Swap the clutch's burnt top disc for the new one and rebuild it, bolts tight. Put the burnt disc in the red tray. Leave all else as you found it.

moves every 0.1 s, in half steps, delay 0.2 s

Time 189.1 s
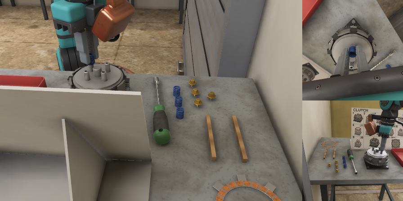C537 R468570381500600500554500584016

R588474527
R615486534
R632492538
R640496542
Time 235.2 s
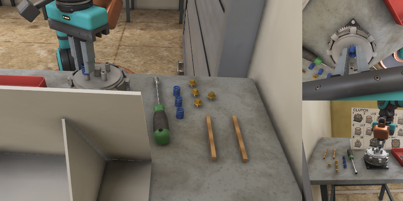C537 R467572372500600500416500554016

hold
hold
hold
R500498503500500500510
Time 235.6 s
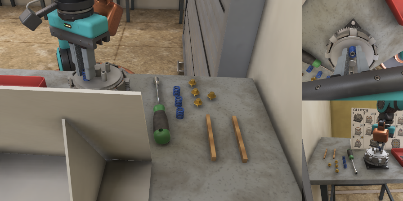C537 R467576372500600500416500554016

R500498503500500500509
hold
hold
R501484502
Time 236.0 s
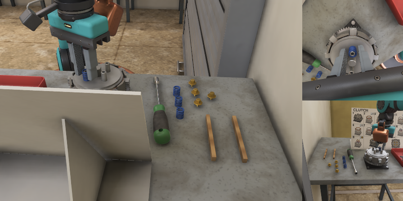C537 R467576372500600500416500554025

R504462502
R528446507
R567446518
R604458528
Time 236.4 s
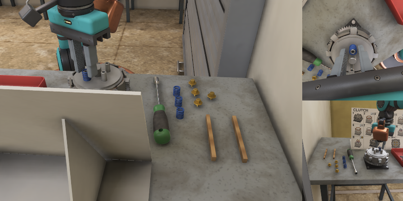C537 R467574372500600500416500554025

R630474535
R642486537
R648494541
R648508541
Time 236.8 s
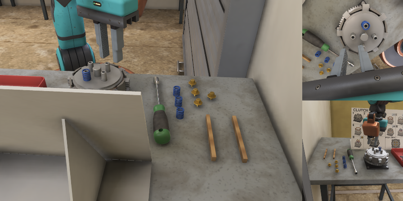C537 R481567375499600500416499554025

R642526540
R623556533
R593588527
R560602517
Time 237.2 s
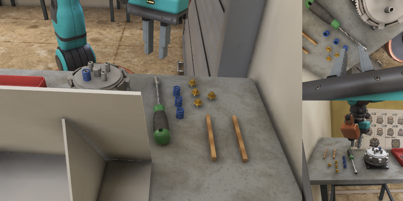C537 R506569382499600500416499554025

R531594510
R512568505
R504538505
hold
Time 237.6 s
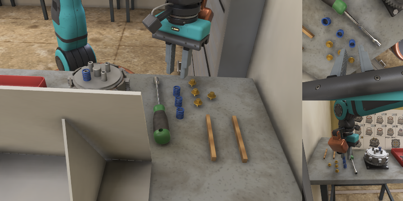C537 R516584384499600500416499554025

hold
R498498501499500498500
hold
hold
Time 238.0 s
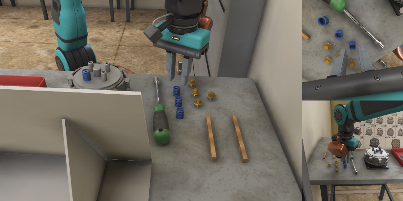C537 R517587385500600500416499554025

R498512501
R498528501
R498538501
R498538501
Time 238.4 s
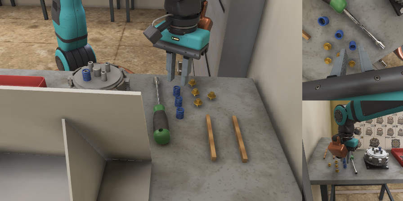C537 R517588385500600500416500554025

R498528501
R498516501
hold
hold
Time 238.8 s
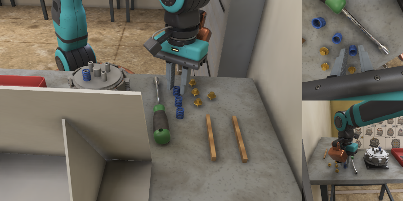C537 R517594384500600500416500554025

hold
R498498501500500500475
hold
hold
